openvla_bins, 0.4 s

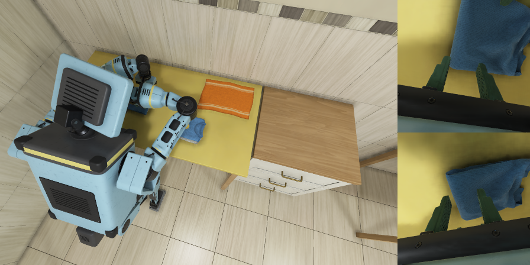R -348 -161 1066, 1 16 99, -96 -26 5, 44. L -317 -252 1110, -10 54 83, -96 -27 6, 44. Base. Camera 1787, -1 -43 -90

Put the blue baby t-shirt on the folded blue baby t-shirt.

137 132 131 128 126 129 101 137 132 130 129 126 130 101 128 128 128
